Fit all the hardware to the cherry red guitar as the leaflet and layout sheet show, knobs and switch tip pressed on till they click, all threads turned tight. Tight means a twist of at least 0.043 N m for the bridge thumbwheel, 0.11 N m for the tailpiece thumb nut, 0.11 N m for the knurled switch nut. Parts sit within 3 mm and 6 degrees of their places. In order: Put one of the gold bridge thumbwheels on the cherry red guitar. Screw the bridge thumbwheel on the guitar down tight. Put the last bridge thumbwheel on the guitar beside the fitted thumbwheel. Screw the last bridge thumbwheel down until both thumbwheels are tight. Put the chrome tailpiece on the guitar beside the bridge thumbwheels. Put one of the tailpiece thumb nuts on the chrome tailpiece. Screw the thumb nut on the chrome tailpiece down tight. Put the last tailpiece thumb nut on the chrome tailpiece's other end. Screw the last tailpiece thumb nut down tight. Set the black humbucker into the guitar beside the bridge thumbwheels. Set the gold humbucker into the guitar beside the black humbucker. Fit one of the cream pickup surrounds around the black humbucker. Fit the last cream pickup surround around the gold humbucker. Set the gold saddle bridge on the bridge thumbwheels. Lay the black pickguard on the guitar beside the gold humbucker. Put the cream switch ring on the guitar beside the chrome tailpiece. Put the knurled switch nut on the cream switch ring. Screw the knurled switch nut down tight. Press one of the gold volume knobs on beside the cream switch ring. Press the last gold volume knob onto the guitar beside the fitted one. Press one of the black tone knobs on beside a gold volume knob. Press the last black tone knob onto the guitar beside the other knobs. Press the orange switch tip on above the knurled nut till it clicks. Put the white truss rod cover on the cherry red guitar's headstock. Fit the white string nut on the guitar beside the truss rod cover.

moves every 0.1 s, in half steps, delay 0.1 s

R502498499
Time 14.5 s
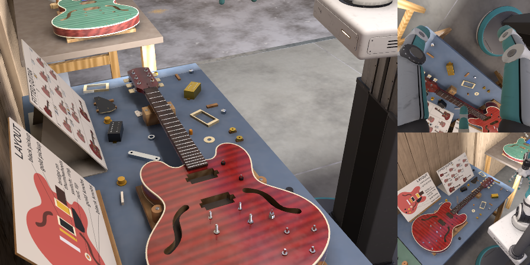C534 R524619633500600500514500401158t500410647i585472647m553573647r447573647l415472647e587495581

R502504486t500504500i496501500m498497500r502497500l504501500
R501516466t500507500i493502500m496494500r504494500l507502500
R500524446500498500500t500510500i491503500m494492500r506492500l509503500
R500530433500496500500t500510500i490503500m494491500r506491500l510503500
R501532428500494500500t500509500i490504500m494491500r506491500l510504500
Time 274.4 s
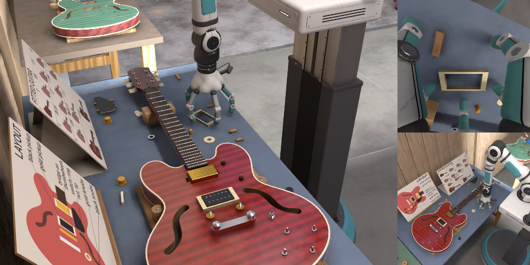C534 R500696566500600500477500403137t500398641i573477646m537551646r463551647l439480647e504531569

hold
hold
R501502502m501502500r499501500l510504500
Rm491488500
Rl515505500
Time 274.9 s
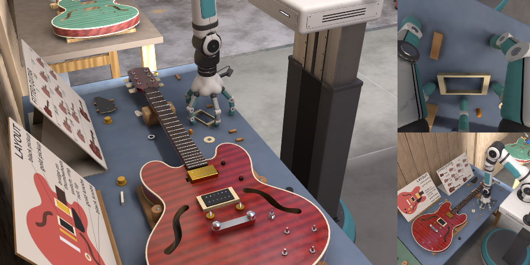C534 R500698566500600500477500403136t500398641i573477646m538551646r463551647l440480647e503533569

Rr498501500l515505499
Rr499500500l514505499
Rr500499500l514505498
Rr501500500l512505498
Rl510506499
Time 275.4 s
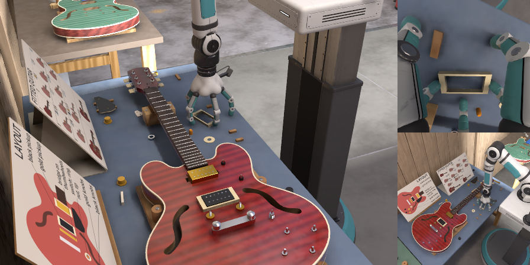C534 R499697566499600500477500403133t500398641i573477646m534545647r462552647l451483647e503533569

Rt500499500l508506499
Rl506507499
Rl504507499
Rl502507499
R504500503
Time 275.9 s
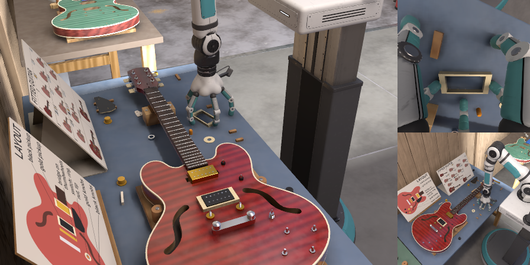C534 R499697566500600500477500403133t500397641i573477646m534545647r463552647l450484647e503533569

R504492503
R504480503l501497500
R503462501500496500500l503494500
R500448496500490500500l505492500
R499436480502480499500l507495500
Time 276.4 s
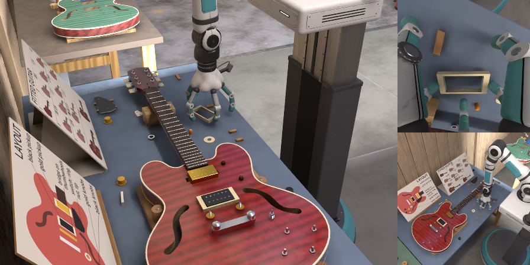C534 R500692566500600500479500402131t500397641i573477646m532543647r463552647l448481647e506529570

R496432457502470499500l507501500
R493436429502462499500l507509500
R490446404504458498500
R490462386504456498500
R490474378504456498500l499505499
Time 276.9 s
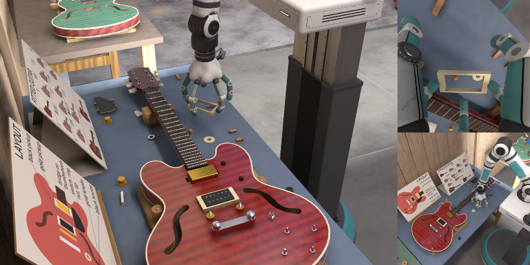C534 R498676548500600503510503401132t500397641i573477646m533543647r463552647l450481647e520517567

R488484374501456497500l499506499
R488490374501456497500l500507498
R488494374501456497500l503507498
R488496374501456497500l507505498
R488500374501456497500l512502499
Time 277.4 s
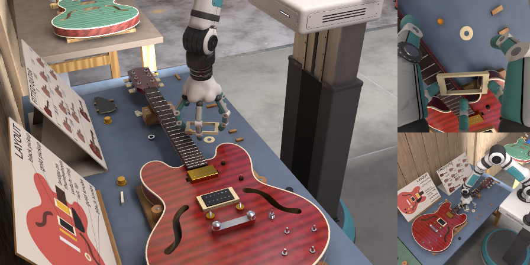C534 R495673514501600506549505413131t500397641i573477646m533543647r463552647l445486646e527522553

R488502378501456497500
R489502389501458497500
R492500403500460496500
R494502418500466496500
R494504436499474498500
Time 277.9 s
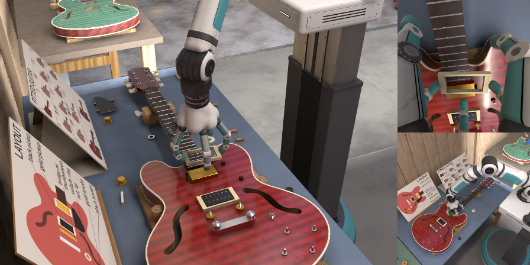C534 R493674483502600509579504439133t500397641i573477646m534544647r463552647l450484646e528536540

R497508454500486500500
R497510472498494501500
R499506489
hold
hold
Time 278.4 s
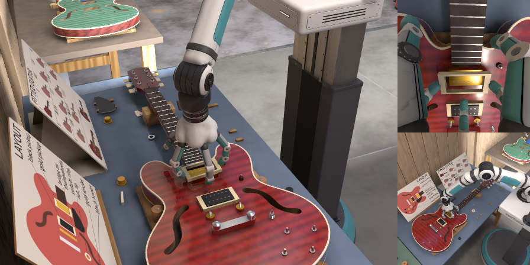C534 R492676474501600509585504447133t500397641i573477646m534544647r463552647l450484646e529545535

hold
R501498502
R501498502502502499500
R504498503501504497500
R504500503501506497500
R502504504
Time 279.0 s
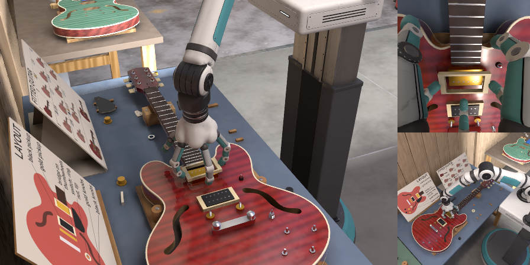C534 R493676474502600509584503446133t500397641i573477646m534544647r463552647l450484646e529546535

R502506504
R502506504
R502504504
hold
R502500504
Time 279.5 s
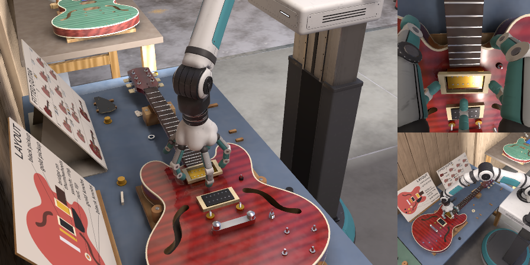C534 R493678474503600510583503444133t500397641i573477646m534544647r463552647l450484646e528547535

R503498505
R504498507
R504498507
R503500505498500501500
R501500506496500500500
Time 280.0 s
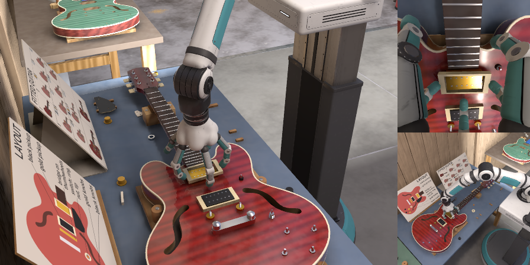C534 R493679475503600509583503444133t500397641i573477646m534544647r463552647l450484646e528547535

R501500506494500501500
R501500506492500502500
R503500505492500502500
R502502504494500501500
R501502502494500501500
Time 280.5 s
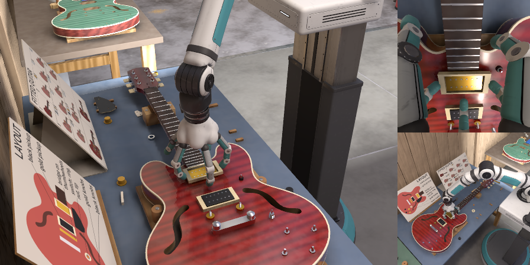C534 R493679476502600504583501444133t500397641i573477646m534544647r463552647l449484646e528544536

R501504502
R501504502
R501504502
R500504500498500501500
R501504502
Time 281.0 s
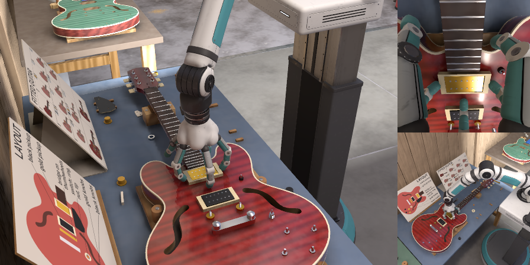C534 R493681475502600501583499444133t500397641i573477646m534544647r463552647l450484646e528545536

hold
Rl500500501
Rl499500502
Rr500499500
Rl500500502
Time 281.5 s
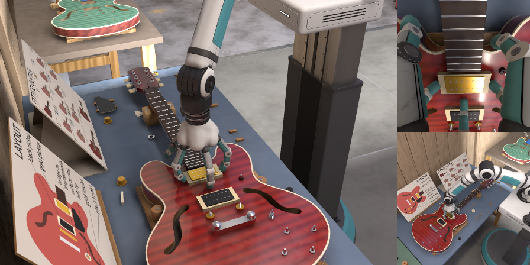C534 R493682475501600500583499444133t500397641i573477646m534544647r463552647l449483646e528545536

Rm506508500l490497501
Rm510513499l485495499
Rm510514499
Rm504506499l487496498
Rm498497500l491498498
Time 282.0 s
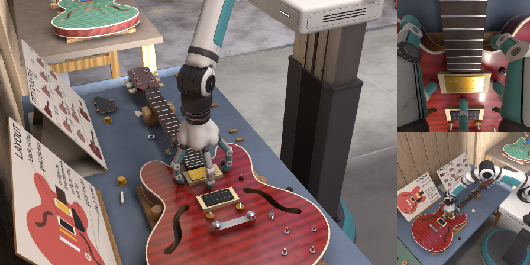C534 R493682475501600500583499444140t500397641i573477646m541554647r462551647l440480647e528545536

Rm495494501l497501499
Rt500501500m496494501l504503500
Rl508503501
Rt500501500r500501500l508502501
Rt500501500l509502501
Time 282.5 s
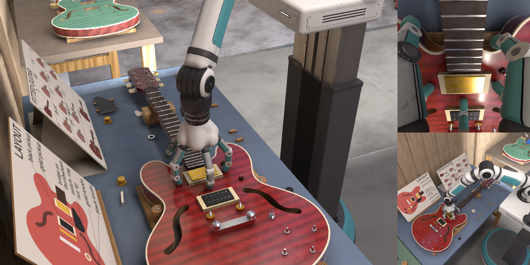C534 R493682475501600500583499444136t500398641i573477646m538550647r463551647l437480646e528545536

R502500504l513502501
Rl513501501
Rr500499500l513501501
R502494504l509501501
R503480505t500499500l503501501
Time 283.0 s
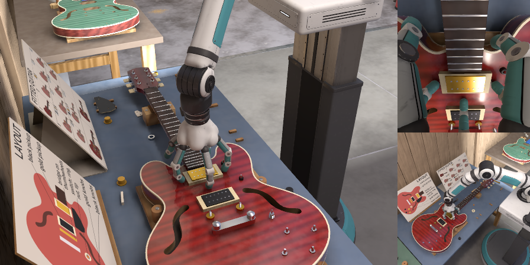C534 R493681475501600500583499444135t500399641i573477646m538549647r463551647l449482647e528545536

R502466504l494500500
R502460504501500502500l488500499
R504468503m500500499l490499498
Rm499501499l494499499
hold
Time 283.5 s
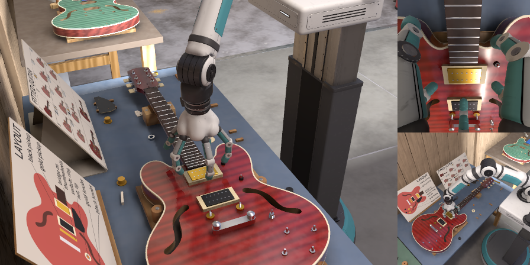C534 R493674475500600501583500444136t500398641i573477646m538549647r463551647l442482647e529540538

R499498503498500501500m500502500l500499500
hold
hold
hold
R496490518t500516506i496501500m497497500r502497500l504501500
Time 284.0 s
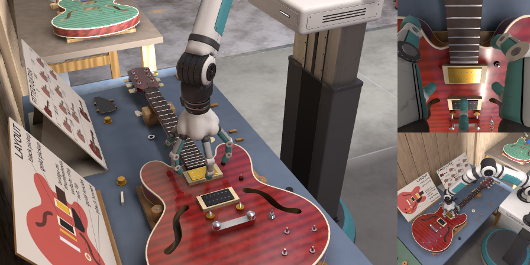C534 R493674475500600500583500444136t500398641i573477646m537551647r463551647l441481646e529539538

R488484538t500520506i492502500m495494500r504494500l507503500
R473484567t500521504i490503500m494492500r506492500l510503500
R464490592500502500500t500515501i489503500m493491500r507491500l511504500
R456492612500506500500t500511500i489504500m493491500r507490500l511504500
R453494620500506500500t500511500i488504500m493490500r507490500l511504500
